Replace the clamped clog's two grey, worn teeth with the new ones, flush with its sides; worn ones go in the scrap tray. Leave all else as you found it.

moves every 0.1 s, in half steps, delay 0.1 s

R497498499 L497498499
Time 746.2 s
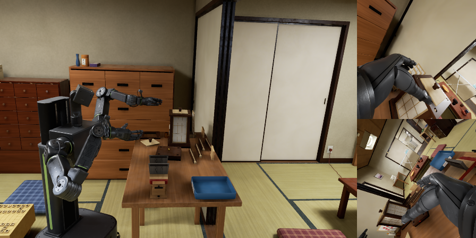C516 R448611593543497590587528459081t513490603i518589604m503590605r489590602l476588586e384661518 L474600715597520485485500401081t513510603i518411604m503410605r489410602l476412586e368595741

R497494499 L497494499
R497484499e500484500 L498482501e502484499
R498468501e500468500 L498466501e500468500
R498450501e503452501 L498450501e500454500
R498440501e505444502 L496440500e499448498
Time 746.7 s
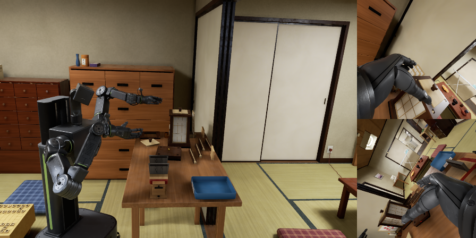C516 R448607593543497590587528459081t513490603i518589604m503590605r489590602l476588586e384659518 L474596715597521485485500401081t513510603i518411604m503410605r489410602l476412586e367593741

R497438499e505444502 L497438499e499446498
R497444499e503446501 L497444499e502448499
R497448499e500450500 L497448499e502450499
R498452501e498452501 L497452499e501452502
R498452501e498452501 L497450499e500450500
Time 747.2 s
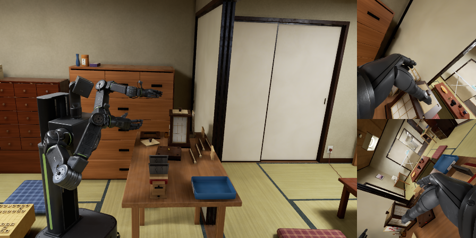C516 R448595593543497590587528459081t513490603i518589604m503590605r489590602l476588586e385647518 L474584715597521485485500401081t513510603i518411604m503410605r489410602l476412586e367582741

R496450501e500452500 L498450501e500450500
R496450500e500452500 L498450501e500450500
R497454499e497454499 L498454501e501452502
R497466499e493464498 L496466500e503456503
hold
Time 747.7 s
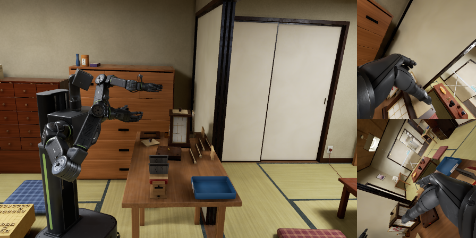C516 R448584593543497590587528459081t513490603i518589604m503590605r489590602l476588586e385636518 L474574715597521485485500401081t513510603i518411604m503410605r489410602l476412586e367571741

hold
hold
hold
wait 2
Lt508496501i500497499m500499500
Lt533475500i501490495m500490498r500496499l500499500
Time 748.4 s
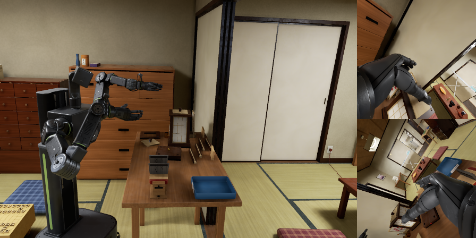C516 R448583593543497590587528459081t513490603i518589604m503590605r489590602l476588586e384634518 L473573715597521485485500401081t513510603i518411604m503410605r489410602l476412586e367568741

Lt549450488i503477486m500480495r498486494l497496498
Lt539430470i504473480m500469486r497481490l494490493
Lt505427461m500473484r497479487l491486488
Lt485449470i502491491m500486490r498487491
Lt486477485i501496496m500493494r499491492l496493493
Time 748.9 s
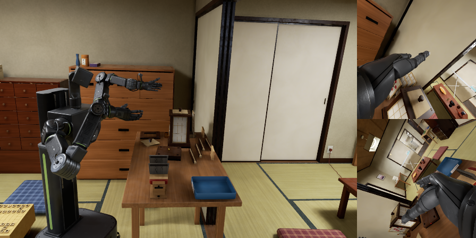C516 R448583593543497590587528459081t513490603i518589604m503590605r489590602l476588586e384634518 L473573715597521485485500401036t564428570i521384587m503376591r486387590l469401577e367568741

Lt491494498i499502502m500500499l499498498
Lt496506505i494522515m500521512r500509507l500503502
Lt492518510i492551522m500566512r502546516l502525514
Lt484530509i495566514m502583481r505577495l509557506
Lt475537500i499553503m502562464r505568461l513562479
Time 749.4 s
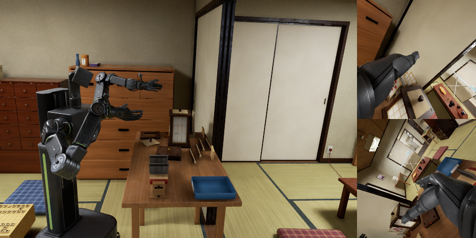C516 R448583593543497590587528459081t513490603i518589604m503590605r489590602l476588586e384633518 L474573715597521485485500401000t545427572i514418606m503420604r488413601l469414585e367568741

Lt478529495i501531496m502524467l510541466
Li500511498r501508474l506513473
Li500503499m500502494r501501494l502501488
Lt497503499m500501496r500500497l501500494
L499502498498502501500i500499500
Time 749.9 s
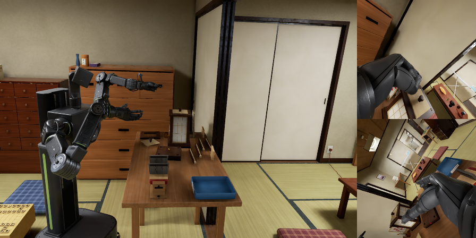C516 R448583593543497590587528459081t513490603i518589604m503590605r489590602l476588586e384633518 L474573715597521485485500401000t520461569i514459605m505464565r492467557l481468552e367568741

L504516494489506504500t498502499i500501500
L512540487474514512500i500502500
L521568475456522519500e523536528
L528592454437534525500i500501500e533552537
L529608423416544531500i500499500e546570545
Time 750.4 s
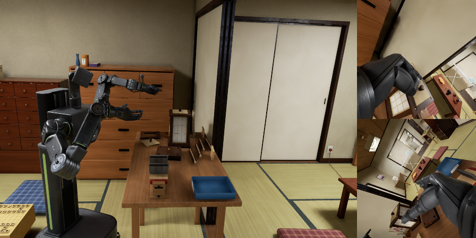C516 R448583593543497590587528459081t513490603i518589604m503590605r489590602l476588586e384633518 L476581712593524473477481405000t518463568i515461604m505464563r491466556l482468550e370571744

L524610387396556536500e562588547
L515596351377564537500e576604544
L504566321361568539500
L494524304347568542500i500499500
L489482302336564548500
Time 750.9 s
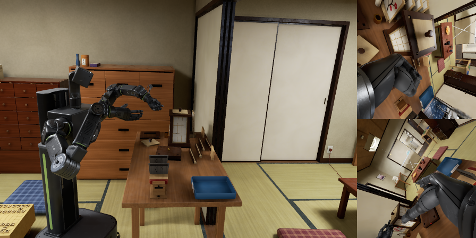C516 R448583593543497590587528459081t513490603i518589604m503590605r489590602l476588586e384633518 L480600682566498425462413469000t518463568i515462604m505464563r491466556l482468550e383590753

L491448314329556557500i500499500
L502430333329548569500i499498501e652622455
L519434350339538585500e656610427
L536456355358528599500i500499501e656590402
L544494343384520613500i500499501e653570377
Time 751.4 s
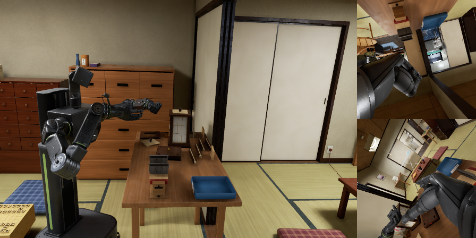C516 R448583593543497590587528459081t513490603i518589604m503590605r489590602l476588586e384633518 L481588646558437448512444582000t518463568i515461604m505464563r491466556l482468550e413616748

L536536325413514624500e643548356
L515580309446512626500e624530350
L480616301479510623500e604510344
L443640306508510614500e585494338
L410650324529508602500e567480347
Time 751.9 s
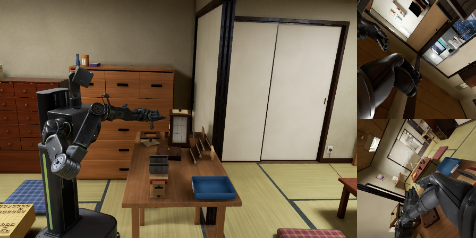C516 R448583593543497590587528459081t513490603i518589604m503590605r489590602l476588586e384633518 L487602607593488466535517592000t518463568i515461604m505464563r491466556l482468550e442626719

L388648354545508586500
L378636389553508568500
L382618424553508551500
L398596455548506538500e512468410
L423570475539504526500e506476436
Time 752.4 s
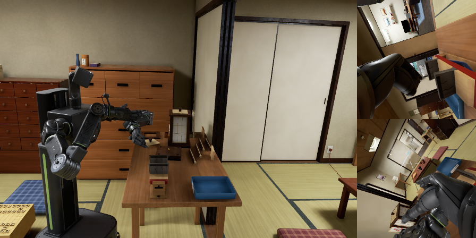C516 R448583592543497590587528459081t513490603i518589604m503590605r489590602l476588586e384633518 L464634580581550470532505595000t518463568i515461604m505464563r491466556l482468550e453622689

L447546490528504517500e502480459
L471522496516502509500
hold
hold
hold
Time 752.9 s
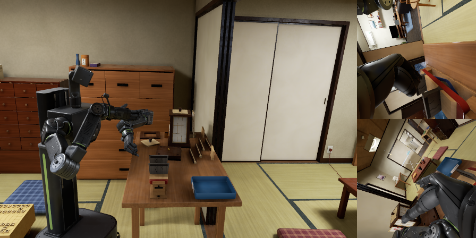C516 R447583592543497590587528459081t513490603i518589604m503590605r489590602l476588586e383633518 L455643578576562478534493594000t518463568i515461604m505464563r491466556l482468550e453618680

hold
hold
L499498503
L499496503
hold
hold
L497498503
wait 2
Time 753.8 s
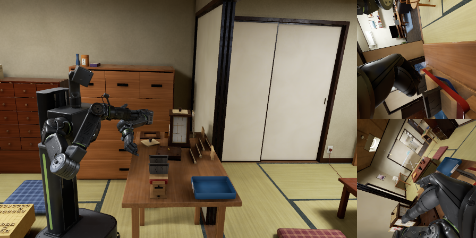C516 R448583592543497590587528459081t513490603i518589604m503590605r489590602l476588586e383633518 L455642578575562478534493594000t518463568i515461604m505464563r491466556l482468550e453618680

hold
L498500501
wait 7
L521522505
L545546507
L563560509
L563556509497502499500
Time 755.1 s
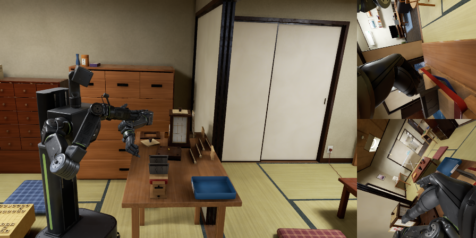C516 R447583592543497590587528459081t513490603i518589604m503590605r489590602l476588586e383633518 L458646579575562478534493594000t518463568i515461604m505464563r491466556l482468550e453620681

L556540507
L547524506
L538512505
L534506505
L534504505
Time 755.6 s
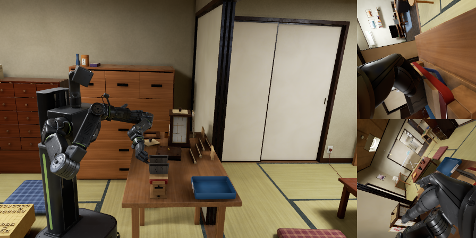C516 R447583593543497590587528459081t513490603i518589604m503590605r489590602l476588586e383633518 L469654580575561476535494594000t518463568i515461604m505464563r491466556l482468550e453624685

L544506505i499498501
L553506506
L562508505
L560510506502496499500
L558508506
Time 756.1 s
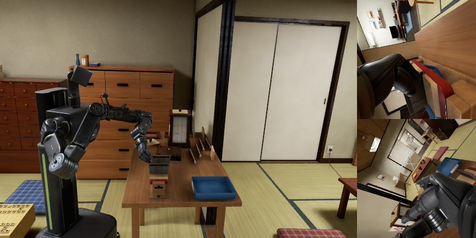C516 R447583592543496590587528459081t513490603i518589604m503590605r489590602l476588586e383633518 L473654580575562475536494593000t518463568i515458605m505464563r491466556l482468550e452624686

L550506507
L560506508i499503499
L557508504i499503499
L544506505i500504499
L532504505i500505499
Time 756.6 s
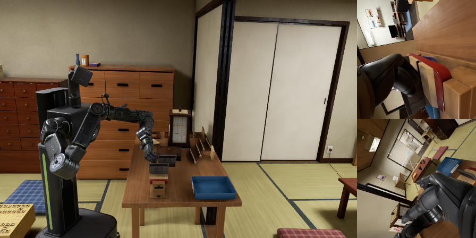C516 R448583592543497590587528459081t513490603i518589604m503590605r489590602l476588586e384633518 L482656581575562476535494593000t518463568i514457606m505464563r491466556l482468550e453623686

hold
hold
L512500504i501505498
Li501505498
hold
Li500505498
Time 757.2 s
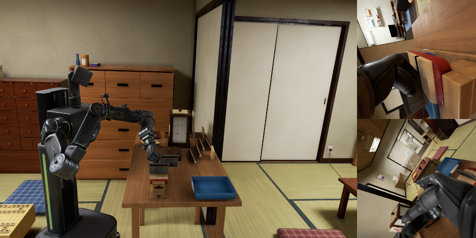C516 R447583592543496590587528459081t513490603i518589604m503590605r489590602l476588586e383633518 L485656580575562476535494593000t518463568i514458605m505464563r491466556l482468550e453622686

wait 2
L500492504i501505498
L485484501
L467476497i501506498
L444470497e502488493
L414468491e501492487
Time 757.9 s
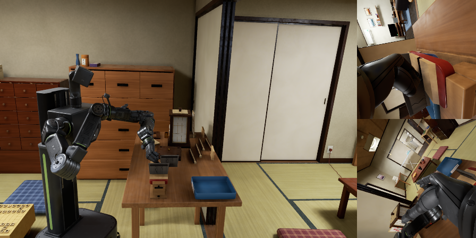C516 R448583593543497590587528459081t513490603i518589604m503590605r489590602l476588586e384633518 L482654580575562477534493594000t518463568i515463603m505464563r491466556l482468550e453622686

L396470479i500499500e502496476
L413482445e501502438
L446498411e496506403
L481514385i500499501e489508385
L503520382i500499500
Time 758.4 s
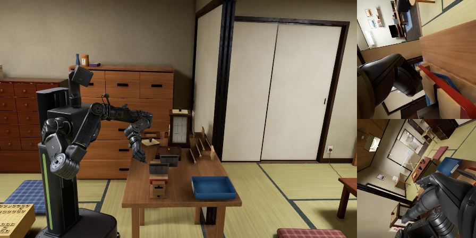C516 R448583593543497590587528459081t513490603i518589604m503590605r489590602l476588586e383633518 L466650569575561477534493594000t518463568i515463603m505464563r491466556l482468550e453621677

L522522411i500499500
L533520445i499497501
L539514479
L539508496497500499500
L536504504
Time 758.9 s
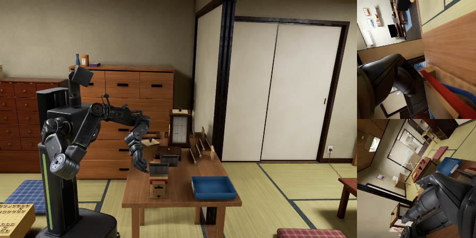C516 R448583592543497590587528459081t513490603i518589604m503590605r489590602l476588586e383633518 L471655554575562477534493594000t518463568i514460605m505464563r491466556l482468550e450623660

L541504506
L550506507
L561506509
L556508507
L550506507
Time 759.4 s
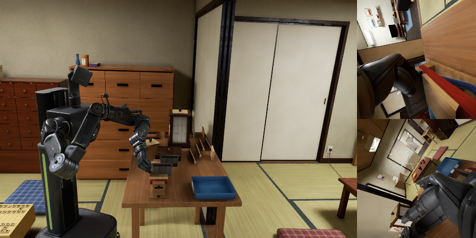C516 R447583592543497590587528459081t513490603i518589604m503590605r489590602l476588586e383633518 L477655554575562476535494594000t518463568i514460605m505464563r491466556l482468550e450623660

L550506507
L545506507
L533500507
L526498507
L519498506
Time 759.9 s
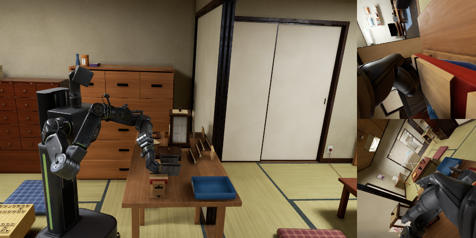C516 R448583592543497590587528459081t513490603i518589604m503590605r489590602l476588586e384633518 L486656555575561477534494594000t518463568i514460605m505464563r491466556l482468550e450622660

hold
hold
Li500501500
hold
Li500502499
Li500501500
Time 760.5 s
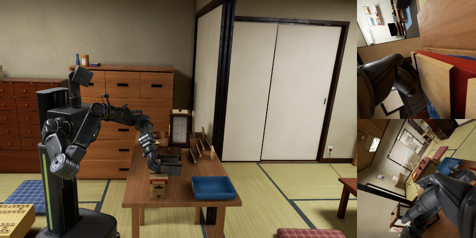C516 R448583592543497590587528459081t513490603i518589604m503590605r489590602l476588586e383633518 L488656555576561477534494594000t518463568i514460605m505464563r491466556l482468550e450622660

hold
hold
hold
Li500499500
hold
L497500503
Li500498501
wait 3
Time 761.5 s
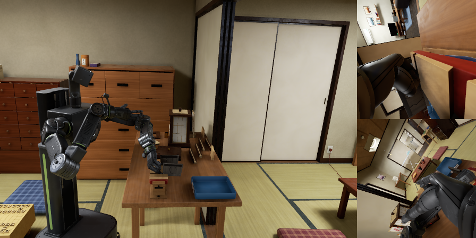C516 R448583592543497590587528459081t513490603i518589604m503590605r489590602l476588586e383633518 L488657556576561477534494594000t518463568i515460605m505464563r491466556l482468550e450622660

hold
Li499500500
R496500501503498501500
R492502501510492505500
R487504499519488510500
R482504496529482515500e473520491
R474502493537476518500e464524488 Li500501500
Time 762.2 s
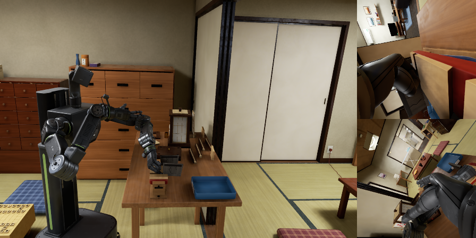C516 R446584592539492592587534466081t513490603i518589604m503590605r489590602l476588586e382634518 L488657556576561477534494594000t518463568i514459605m505464563r491466556l482468550e450622660

R467496485548472521500e455528487
R459488477558470525500e445532484
R456478463570468527500e439532486
R453466449579468530500e430530483
R455454429590468531500e422528484
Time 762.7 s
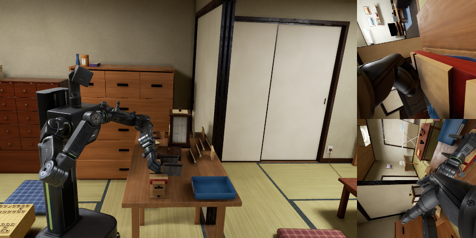C516 R438581587524459588583556504081t513490603i518589604m503590605r489590602l476588586e372640515 L488657556576561477534494594000t518463568i514460605m505464563r491466556l482468550e450622660

R458446409602472533500e416524486
R464440385609476534500e412518488
R473442363616482538500e409512489
R482448342621486539500e409502489
R491462326626492541500e407496492
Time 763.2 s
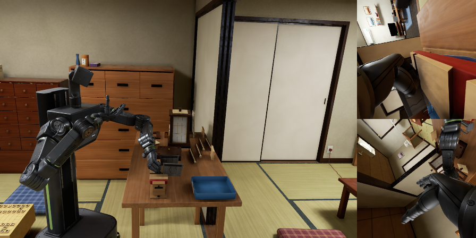C516 R430567562529413540562549562081t513490603i518589604m503590605r489590602l476588586e353644511 L488657556576561477534494594000t518463568i514460605m505464563r491466556l482468550e450622660

R502482314627500545500e412486494
R510508307626508547500
R514536312625512550500e424470496
R515564328622516553500e435464496
R515592351616518560500e441458496
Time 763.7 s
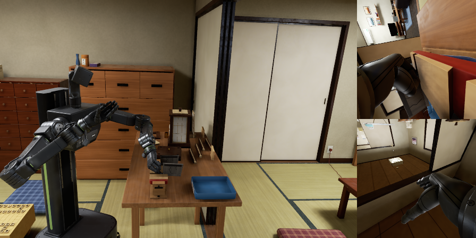C516 R432568518558430458555496583081t513490603i518589604m503590605r489590602l476588586e334640509 L488657556576561477534494594000t518463568i514460605m505464563r491466556l482468550e450622660

R512612383607516565500e452454496
R504624418600514568500e458454496
R496630448592512570500e466452495
R483636470584510571500e473454497
R469638486572510574500e480462499
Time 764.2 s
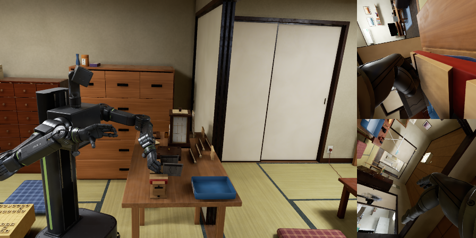C516 R435596495566510426573470561081t513490603i518589604m503590605r489590602l476588586e323631508 L488657556576561477534494594000t518463568i514460605m505464563r491466556l482468550e450622660

R453632500561508573500e481470501
R445618514549502569500e484476502
R443600523543498563500e485478501
R446578528535494553500e487480500
R454558530527494543500e496482500
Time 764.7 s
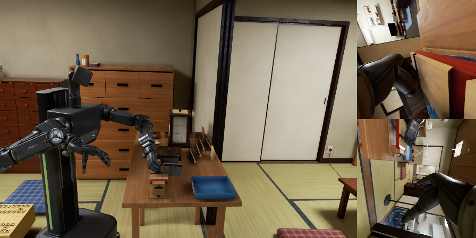C516 R424624497543568440586489550081t513490603i518589604m503590605r489590602l476588586e318625509 L488657556576561477534494594000t518463568i514460605m505464563r491466556l482468550e450622660

R463540527521494533500e496486500
R475522520515496522500
R485510512
hold
hold
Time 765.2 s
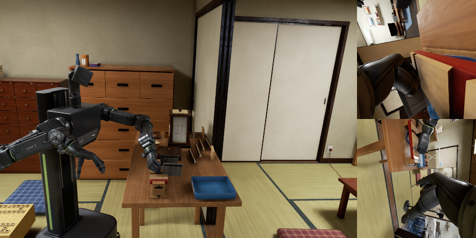C516 R417632501530582451585500552081t513490603i518589604m503590605r489590602l476588586e317623509 L488657556576561477534494594000t518463568i514460605m505464563r491466556l482468550e450622660

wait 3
R499496503
hold
hold
Li500499500
hold
Li500501500
hold
L492492503i500501500
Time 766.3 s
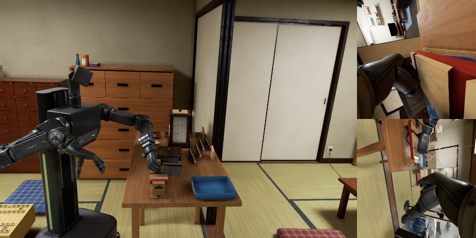C516 R417632501530582451585500552081t513490603i518589604m503590605r489590602l476588586e317623509 L488657556576561477534494594000t518463568i514460604m505464563r491466556l482468550e450622660

L484480504i500499500
L476466505
L472456504
L468438501499496503500i500499501e503462497
L467420497498490507500
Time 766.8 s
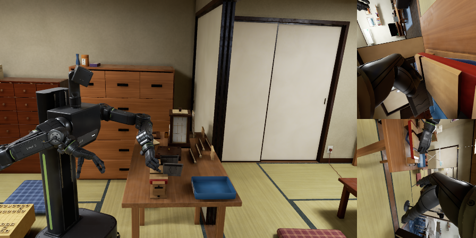C516 R417632501530582451585500552081t513490603i518589604m503590605r489590602l476588586e317623509 L485652556576561477534493594000t518463568i515461604m505464563r491466556l482468550e451620661

L473418497499480513500
L484428497499474520500
L495442498498468524500
R500498504 L503452497498466524500
L506460498498464524500
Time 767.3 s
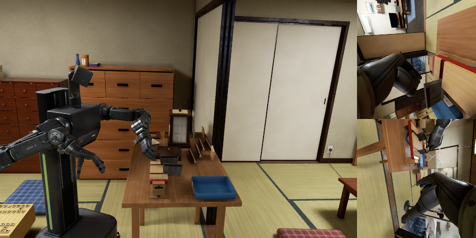C516 R417632501530582451585500552081t513490603i518589604m503590605r489590602l476588586e317623509 L480637555571569487520497598000t518463568i515460604m505464563r491466556l482468550e450611657

L508462497498466522500
L508466497497468520500
L508472499498472518500
L504480500499482513500
hold
